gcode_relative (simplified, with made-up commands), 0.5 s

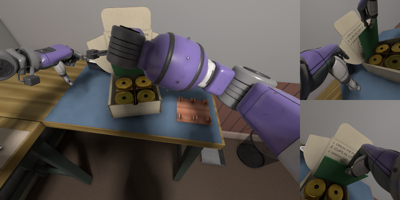R 554 -3 240, 49 -3 -87, 86 -16 49, 0, tips 17 40 124, 18 53 125, 6 45 63, -10 43 56. L 540 194 197, 37 -18 -91, -74 53 -41, 61, tips 15 5 125, 15 -99 126, 6 -43 74, -10 -40 66. Base. Camera 100 -10 494, 66 -9 -75, -13 -99 0

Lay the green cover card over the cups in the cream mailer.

T1 G91 G1 X8.2 Y2.4 Z-13.5 A-0.1 B-0.1 C-0.4 S0.0
T1 M100 (thumb) 1.3 -0.1 0.1
T2 G91 G1 X0.3 Y0.2 Z0.5 A0.0 B0.0 C0.0 S61.7
